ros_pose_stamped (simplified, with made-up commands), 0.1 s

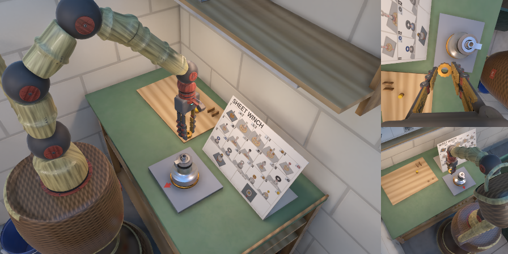R 521 -15 186, -5 -10 -99, -96 -27 7, 39. Base. Camera 128 -777 1104, 33 61 -72, 88 -47 0
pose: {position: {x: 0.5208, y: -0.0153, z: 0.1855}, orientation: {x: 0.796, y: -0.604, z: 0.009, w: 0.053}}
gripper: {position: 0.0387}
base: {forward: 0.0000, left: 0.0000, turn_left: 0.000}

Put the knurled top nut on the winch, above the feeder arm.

pose: {position: {x: 0.4944, y: -0.0532, z: 0.2021}, orientation: {x: 0.886, y: -0.459, z: -0.001, w: 0.067}}
gripper: {position: 0.0267}
base: {forward: -0.0001, left: 0.0000, turn_left: 0.000}
